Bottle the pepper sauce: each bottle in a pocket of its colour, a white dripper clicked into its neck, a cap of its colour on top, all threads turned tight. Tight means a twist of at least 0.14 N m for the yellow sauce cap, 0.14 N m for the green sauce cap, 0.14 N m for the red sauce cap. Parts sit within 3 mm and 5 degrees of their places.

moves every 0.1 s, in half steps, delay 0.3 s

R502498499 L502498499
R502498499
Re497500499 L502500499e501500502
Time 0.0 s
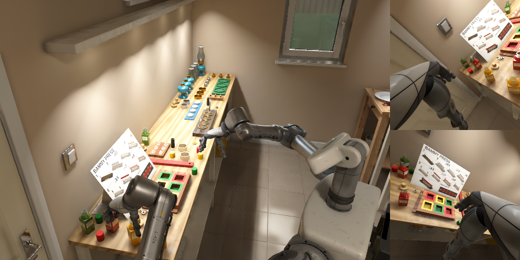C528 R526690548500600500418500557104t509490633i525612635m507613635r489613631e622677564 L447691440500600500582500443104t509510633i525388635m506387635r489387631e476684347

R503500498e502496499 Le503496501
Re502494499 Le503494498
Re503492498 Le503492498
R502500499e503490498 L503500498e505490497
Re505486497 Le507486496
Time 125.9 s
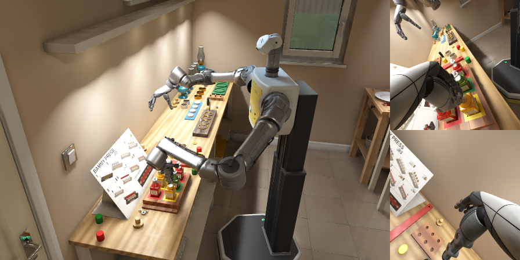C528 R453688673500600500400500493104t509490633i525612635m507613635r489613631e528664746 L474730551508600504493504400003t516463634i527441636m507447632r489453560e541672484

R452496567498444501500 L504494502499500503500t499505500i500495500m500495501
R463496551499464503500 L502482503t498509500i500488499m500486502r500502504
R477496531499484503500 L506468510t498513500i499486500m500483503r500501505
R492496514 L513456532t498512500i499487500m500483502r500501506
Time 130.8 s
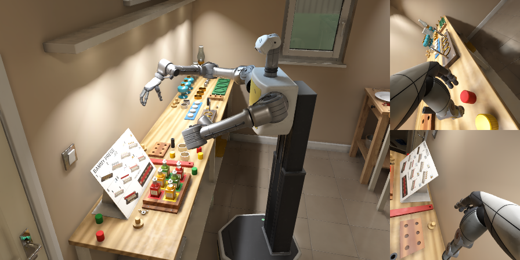C528 R439686692500600500415500447104t509490633i525612635m506613635r489613631e533656752 L512750670474596502492500400053t513484634i525415635m507415635r489457571e504672563

hold
L503506498t500498500i500502500m500502500
L504516500t501495500i500505500m500505500
L504528500500502500500
L503536498t501496500i500505500m500505500
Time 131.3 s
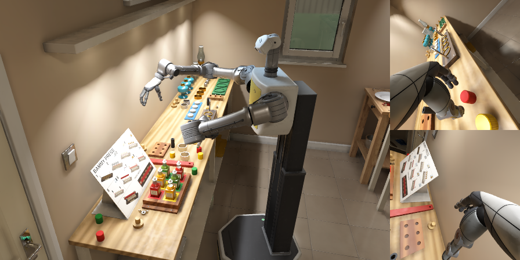C528 R439686692500600500415500447104t509490633i525612635m506613635r489613631e533656752 L512750670474597502492500400053t513484634i525415635m507415635r489457571e504672563

L503534498t501496500i500505500m500505500
L502522499
L502510499t501497500i500504500m500505500
Lt501497500i500504500m500504500
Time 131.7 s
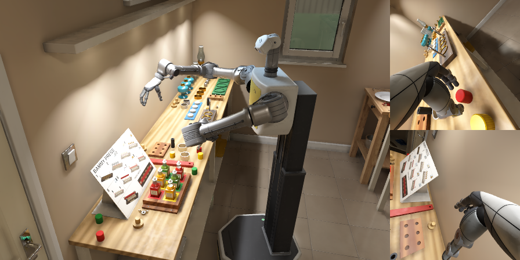C528 R439686692500600500415500447104t509490633i525612635m506613635r489613631e533656752 L512756670474597502491500400042t514479634i525421635m507421635r489457571e506677563

Lt501497500i500504500m500504500
Lt501497500i500504500m500505500
Lt501496500i500504500
Li500505500m500505500
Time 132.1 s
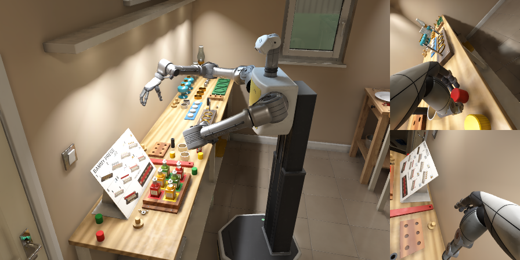C528 R439686692500600500415500447104t509490633i525612635m506613635r489613631e533656752 L512759670474597502491500400033t514475634i525426635m507426635r489457571e507678563

Lt500499500i500501500m500501500
L501496497t501486497i499506498m500506498r500499499
L501484497t503472491i498512496m499511495r500500497
L501468494t504464486i498517494m499516492
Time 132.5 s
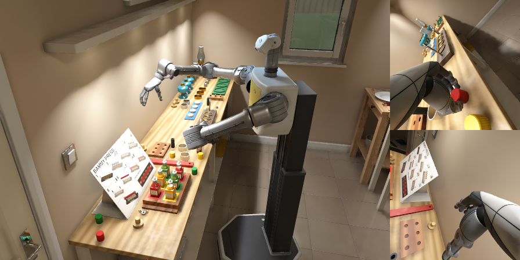C528 R439686692500600500415500447104t509490633i525612635m506613635r489613631e533656752 L512759670474597502491500400027t515474634i526430636m507430636r489457571e507678563

L499444487500498500500t503466487r500500497
L494426475500496500500t503466487i497519493m500518492r500500497
L487420456500486500500t503466487r500500497e479442459
L484422440500474500500t503466487r500500497e485450446
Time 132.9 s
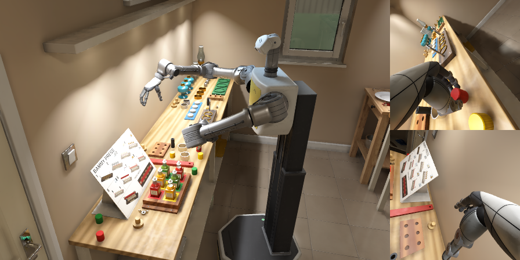C528 R439686692500600500415500447104t509490633i525612635m506613635r489613631e533656752 L512754669474597502492500400024t515470633i526430635m506431635r489457568e506676563

L477430425500454500500t503466487r500499497
L473438418500436500500t503465487r500499497
L473450418500420500500t503465487r500499497
L473460423498412501500t503465486r500499498e509520480
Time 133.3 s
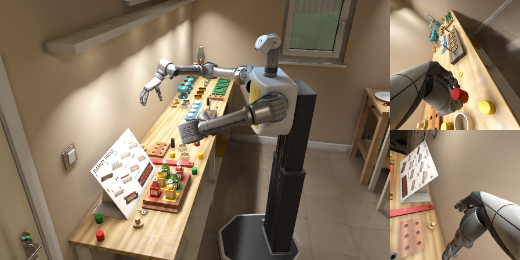C528 R439686692500600500415500447104t509490633i525612635m506613635r489613631e533656752 L507736657474597497511500401024t515471634i525431635m507431635r489456564e502665550

L472468425497408499500t503465486e507520500
L475472429497406499500t503465486r500498499e507526512
L474476431498404501500t503465487e510536520
L476480430497402502500t503465487e502518527
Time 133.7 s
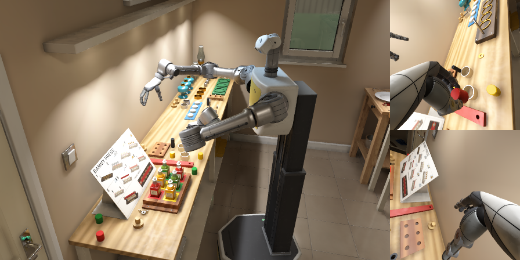C528 R439686692500600500415500447104t509490633i525612635m506613635r489613631e533656752 L502728642480597486560501420024t515471634i525431635m507431635r489455561e504668544

L476484430496402500500t503465486e485468528
L476484430496402500500t503465486e472426527
L472484425497404502500t503465486e473414517
L470484422498406501500t503465486e479414504
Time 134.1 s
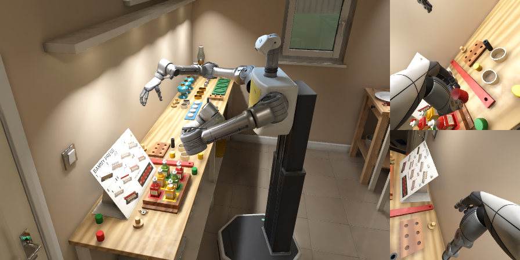C528 R439686692500600500415500447104t509490633i525612635m506613635r489613631e533656752 L497723627495597476597499477024t515471634i525431635m507431635r489453560e505673546

L469486416497408499500t503465486m499517493e484412489
L468488407497412499500t503465486e489408479
L470490406497428499500t503465487e495408473
L470492410499446498500t503466486e499410468
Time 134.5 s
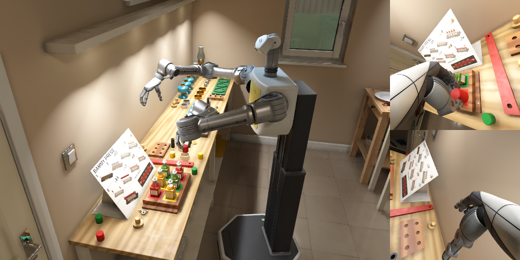C528 R439686692500600500415500447104t509490633i525612635m506613635r489613631e533656752 L490720610513597479586500552024t515471634i525430635m507431635r489453560e499653547

L477494429500468500500t503466486e503428479
L488496454500486500500t503465486e503448486
L495496477t503466486e502470499
Lt503466486
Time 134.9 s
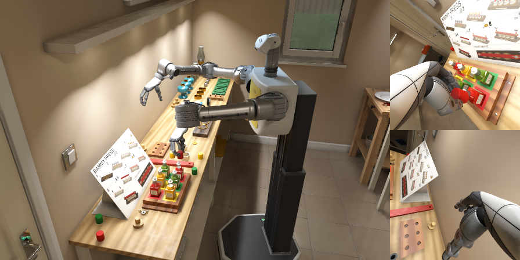C528 R439686692500600500415500447104t509490633i525612635m506613635r489613631e533656752 L484719594521597485560499580024t515471634i525430635m507431635r489453560e499638541

Lt503466486
L502498499t503466487
Lt503466487m499518492
L503506498t503466487e499500506
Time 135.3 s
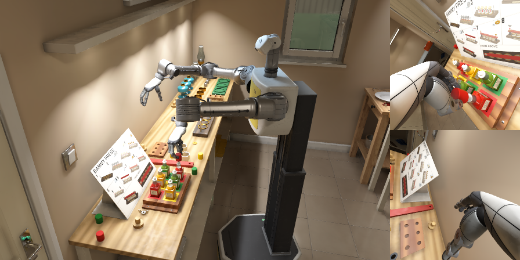C528 R439686692500600500415500447104t509490633i525612635m506613635r489613631e533656752 L483719590521597486557500582024t515470634i526430635m507431635r489453560e500631539

L503512498t503466486i498518494e497496518
L502520499t503466486e497494521
L501528497t503466486i497518494e497506514
L501530497t503466487e497518514
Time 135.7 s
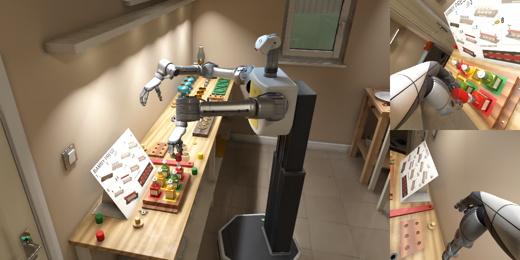C528 R439686692500600500415500447104t509490633i525612635m506613635r489613631e533656752 L483720590521597485557500582024t515470634i526430635m507431635r489453560e499630541

L502526496t503466487e497520511
L503518498t503466487e498518508
L503510498500504500500t503466487
L503504498500528500500t503466487
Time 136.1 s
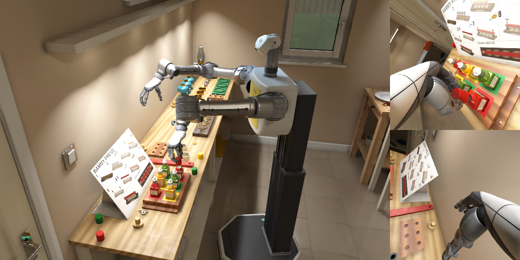C528 R439686692500600500415500447104t509490633i525612635m506613635r489613631e533656752 L483726590521597485557500582023t515470634i526430635m507431635r489453560e499631543

L506502501500556500500t503466487
L506502501500582500500t503466487
L507502500500600500500t503466487
L509502499502610499500t503466487
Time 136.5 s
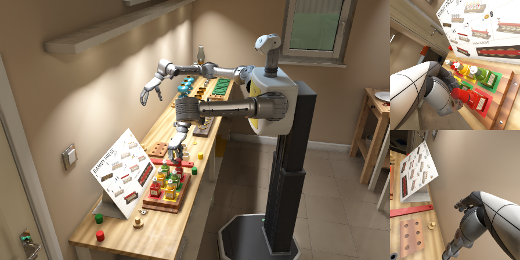C528 R439686692500600500415500447104t509490633i525612635m506613635r489613631e533656752 L483728590518597481572500569024t515470634i526430635m507431635r489453560e499631542

L509502499502612499500t503466487
L511502498502610499500t503466487e529482418
L510502496502610499500t503466487e537478411
L510502496502612499500t503466487e540466416
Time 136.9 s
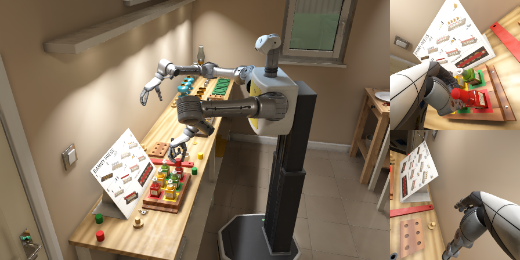C528 R439686692500600500415500447104t509490633i525612635m506613635r489613631e533656752 L483728590500596473600500501024t515470634i526430635m507431635r489453560e502628530

L510502494502612499500t503466486e543470421
L509502492502610499500t503466486e543482426
L505502490502610499500t503466487e540496435
L504502488501612497500t503466487
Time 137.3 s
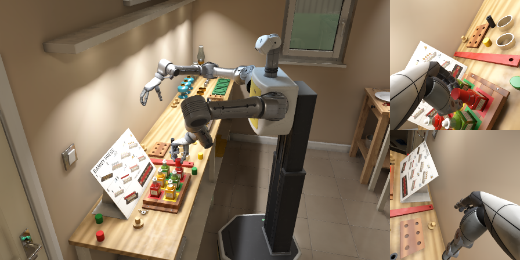C528 R439686692500600500415500447104t509490633i525612635m506613635r489613631e533656752 L483728590483596479577499436024t515471634i526431635m507431635r489453560e507623518

L504502488501612497500t503466487
L503502489501612497500t503466487
L501502490501610497500t503466486
L499502491501612497500t503466486
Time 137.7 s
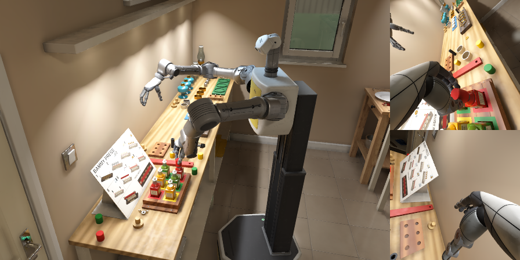C528 R439686692500600500415500447104t509490633i525612635m506613635r489613631e533656752 L484728590474596497507499400024t515471634i526431635m507431635r489453560e515620505

L497502492499610498500t503466487
L497502495499610498500t503466487
L497502495499610498500t503466487e448514598
L495502496498612501500t503466487
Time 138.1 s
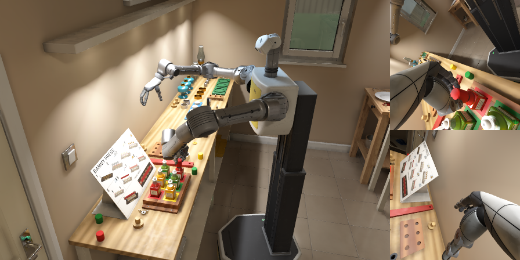C528 R439686692500600500415500447104t509490633i525612635m506613635r489613631e533656752 L484728589482597519426499433024t515471634i526431635m507431635r489453560e512629509

L496502498498612501500t503466487
L497502499497610499500t503466487
L496502500497610499500t503466486e471500612
L497502502498612501500t503466487
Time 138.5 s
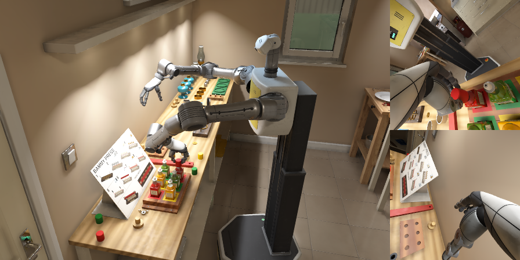C528 R439686692500600500415500447104t509490633i525612635m506613635r489613631e533656752 L483728589498596526400499497024t515471634i526431635m507431635r489453560e505630523

L497502502498612501500t503466487
L498502504498610501500t503466487
L498502504498610501500t503466487e499466578
L499502503498612501500t503466487
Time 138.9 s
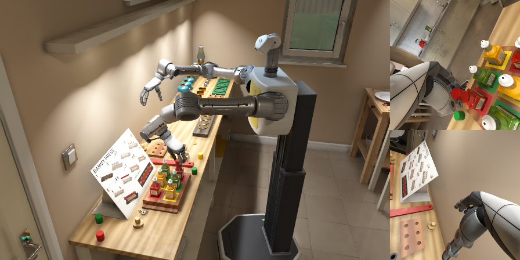C528 R439686692500600500415500447104t509490633i525612635m506613635r489613631e533656752 L483728589518596519428499570024t515471634i526431635m507431635r489453560e499629544

L500502504498612501500t502466487
L503502505501612502500t502466487
L505502504501610502500t502466487
L504502502500610500500t502466487e513452532
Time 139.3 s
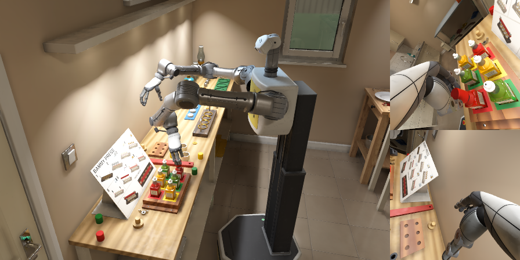C528 R439686692500600500415500447104t509490633i525612635m506613635r489613631e533656752 L483728589526597497510500599024t515471634i526431635m507431635r489453560e499620561

L505502504498610501500t502466486
L507502503500612500500t502465486
L510502501500612500500t502466487
L509502499500610500500t502466487
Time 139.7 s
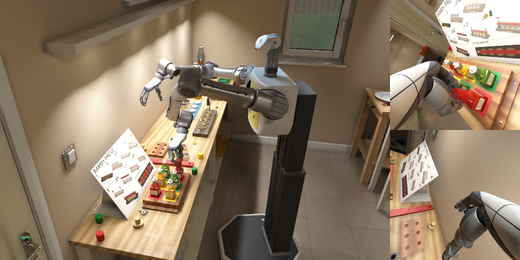C528 R439686692500600500415500447104t509490633i525612635m506613635r489613631e533656752 L482728589518597482572500570024t515471634i526431635m507431635r489453560e501612566

L509502499500610500500t502466487
L511504498502610499500t502465486e502492419
L512504497502608499500t502465487e499516355
L510504494502600499500t502465486e507532333
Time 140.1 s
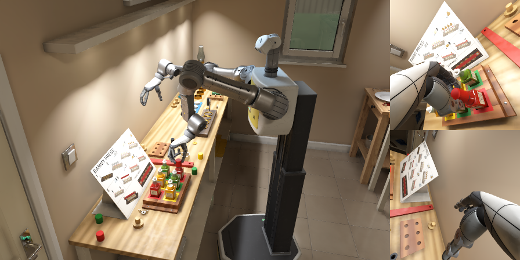C528 R439686692500600500415500447104t509490633i525612635m506613635r489613631e533656751 L483728590497596474599500487024t515471634i526431635m507431635r489453560e504601565

L506504491500590500500t502466487e518536350
L506502491502590499500t502466486e526530375
L506502494502596499500t502466487e525520407
L505504492502604499500t502466487e515504456
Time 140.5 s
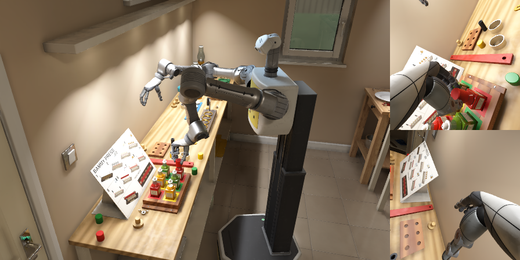C528 R439686691500600500415500447104t509490633i525612635m506613635r489613631e533656752 L483729590481596482565499424024t515471634i526431635m507431635r489453560e506604535

L504504491502606499500t502465487e498488513
L502502492502598499500t502465486e485482556
L500502493502588499500t502466486
L500502493499580498500t502466487e479498569
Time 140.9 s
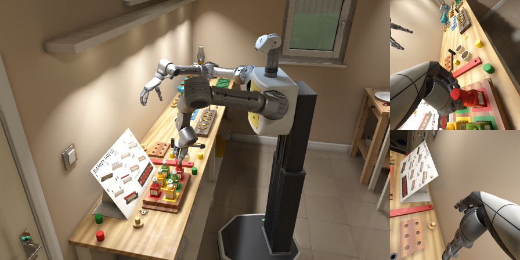C528 R439686692500600500415500447104t509490633i525612635m506613635r489613631e533656752 L484729590474596499498499400024t515471634i526431635m507431635r489453560e509604525

L500502493499574498500t502466487
L500502493499570498500t502466487
L500502493499566498500t502466487
L501502494498542501500t502466487
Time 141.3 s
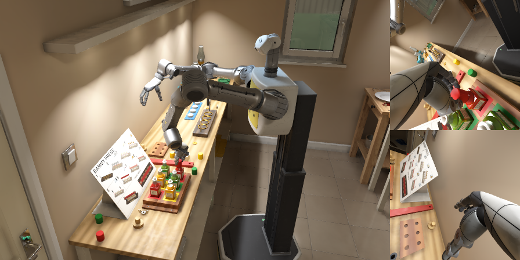C528 R439686692500600500415500447104t509490633i525612635m506613635r489613631e533656752 L484729589479597515442500418024t515471634i526430635m507431635r489453560e506603537

L502502496498518501500t502466487
Lt502466487i498520493m499516493
Lt502466487
Lt501474491i498515495m500511495
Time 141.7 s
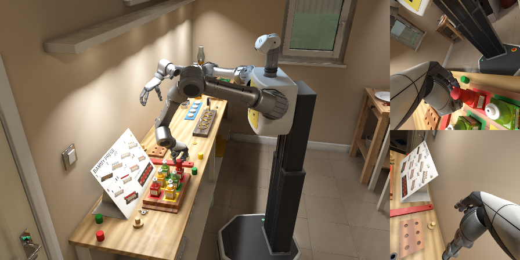C528 R439686692500600500415500447104t509490633i525612635m506613635r489613631e533656752 L483729589484597520421500439023t515470634i525430636m507433635r489453560e504603548

Lt500491498i499505499m501503499
L501500497t500501500i499500500m501499500
Li500499500
L502500499499498498500m501499500
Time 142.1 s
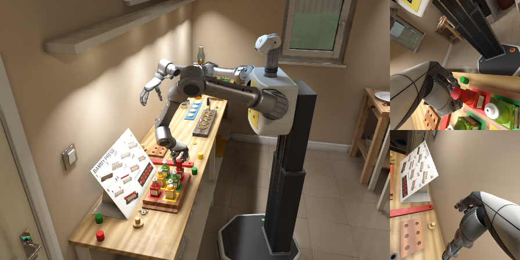C528 R439686692500600500415500447104t509490633i525612635m506613635r489613631e533656752 L484729589484597520420500440024t515471634i526429636m506433635r489453560e504603548

L501500502489478490500t500500499i500499500m500499500e496502528
L500500504481454481500t500502500i500497500m500497500
L500498507480434475500t499506500i500493500m500491500r500501503
L499498506481428474500t499507501m501489500r500501506
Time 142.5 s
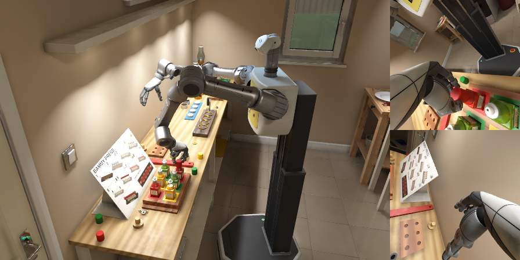C528 R439686691500600500415500447104t509490633i525612635m506613635r489613631e533656752 L483729589486598516424500435028t515473634i526427636m506431635r489453560e504603550

L498498501489450483500t499503500i500497500r500501506
Lm500498500r500501506
Lt500498500m500501500r500502505
L503500498500500500500r500502504
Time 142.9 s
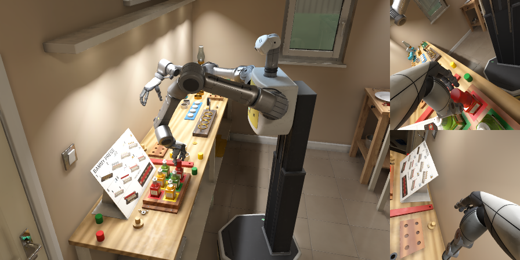C528 R439686692500600500415500447104t509490633i525612635m506613635r489613631e533656752 L483729590500600500459499409042t514479634i526421636m507420635r489455566e504601555

hold
L502498499
hold
hold
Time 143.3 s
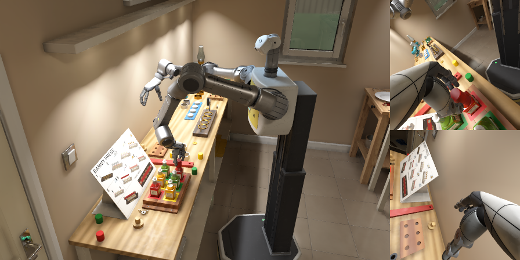C528 R439686692500600500415500447104t509490633i525612635m506613635r489613631e533656752 L483729590500600499461500408040t514477634i526421636m507421635r490457571e504601555

Lt501497500i500505500m500503500
Lt501495500i500506500m500505500
Li500506500
Lt501496500i500506500m500505500
Lt500501500i500506500m500505500
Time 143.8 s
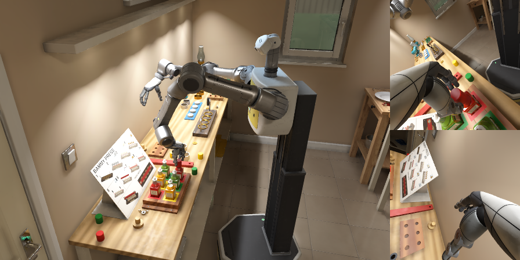C528 R439686692500600500415500447104t509490633i525612635m506613635r489613631e533656752 L483729590500600499461500408036t514476634i526424636m507423635r490457571e504601555

Li500502499m500505500
Li500501499m500505500
Lt500499500i500502500m499500500
Lt501484497i499509498m500505498r500500499
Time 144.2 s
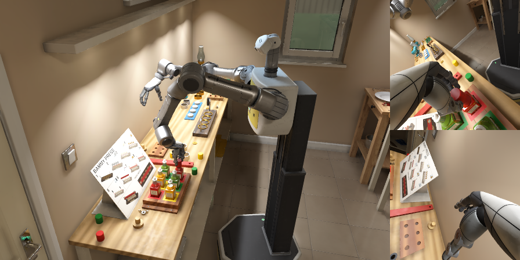C528 R439686692500600500415500447104t509490633i525612635m506613635r489613631e533656752 L483729590500600499461500408029t514474634i526430636m507429635r490457571e504601555

Lt503471492i498515496m499511495r500500497
Lt503467489i497517494m500514494
Lt502475492i497514495m500512495r500500497
L503498498500516500500t502474492i497516495r500500497
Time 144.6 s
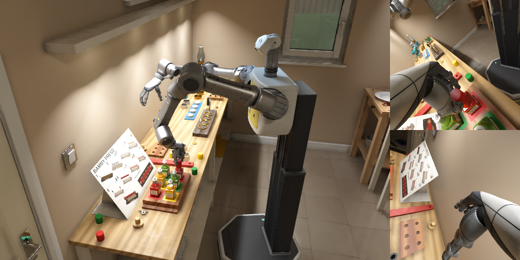C528 R439686692500600500415500447104t509490633i525612635m506613635r489613631e533656752 L483729590500600499461500408027t515474634i526431636m506430635r490457571e504601555

L503498498500540500500t502476492i498515495r500500497
L503498498500544500500t502476492r500500497
L502500499500526500500t502474492i497516495m499512495r500499497
Lt502472490i497518494m499514494r500499497
